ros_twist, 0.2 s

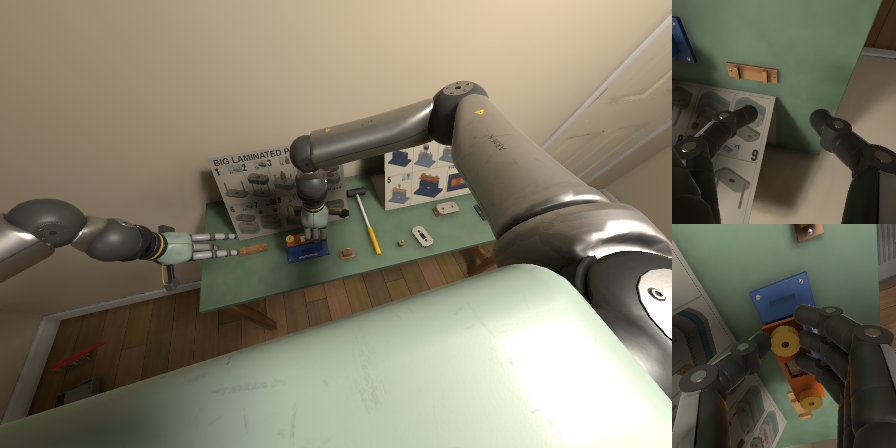R 481 -63 962, -1 0 -100, -95 30 1, 21, tips 0 -19 145, 23 17 146, 0 19 147, -23 16 146. L 468 268 1019, 25 -19 -95, 8 98 -18, 44, tips 0 31 145, 23 -103 129, 0 -30 147, -23 -103 129. Base. Head -16 58. Camera 121 -18 1598, 50 -15 -85, -28 -96 0

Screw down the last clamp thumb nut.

right_twist: {linear: {x: 0.000, y: 0.000, z: 0.003}, angular: {x: 0.01, y: 0.00, z: -2.04}}
right_gripper: {position: 0.006}
right_thumb: {thumb_x: 0.000, thumb_y: 0.000, thumb_z: 0.000}
right_index: {index_x: 0.000, index_y: 0.000, index_z: 0.000}
right_middle: {middle_x: 0.000, middle_y: 0.000, middle_z: 0.000}
right_ring: {ring_x: 0.000, ring_y: 0.000, ring_z: 0.000}
left_twist: {linear: {x: 0.000, y: 0.000, z: 0.000}, angular: {x: 0.00, y: 0.00, z: 0.00}}
left_gripper: {position: 0.044}
left_thumb: {thumb_x: 0.000, thumb_y: 0.000, thumb_z: 0.000}
left_index: {index_x: 0.000, index_y: 0.000, index_z: 0.000}
left_middle: {middle_x: 0.000, middle_y: 0.000, middle_z: 0.000}
left_ring: {ring_x: 0.000, ring_y: 0.000, ring_z: 0.000}
cmd_vel: {linear: {x: 0.000, y: 0.000}, angular: {z: 0.00}}
head: {pan: 0.00, tilt: 0.00}
